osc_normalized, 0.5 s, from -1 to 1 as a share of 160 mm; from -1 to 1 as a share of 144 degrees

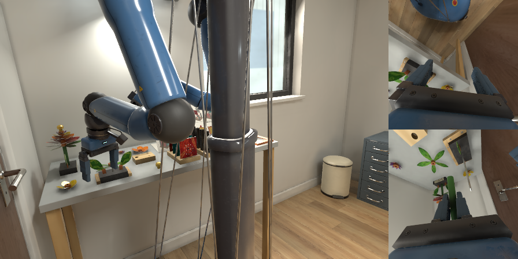R 391 -41 241, 50 48 -72, -69 73 1, 19. L 271 189 112, 18 0 -98, 0 100 0, 94. Base. Camera -355 595 393, 51 -83 -23, -86 -52 -6

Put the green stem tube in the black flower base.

[0.065, 0.492, 0.159, 0.013, -0.015, 0.071, 1.00, 0.000, 0.000, 0.000, 0.000, 0.000, 0.000, -1.00, 0.000, 0.000, 0.000]
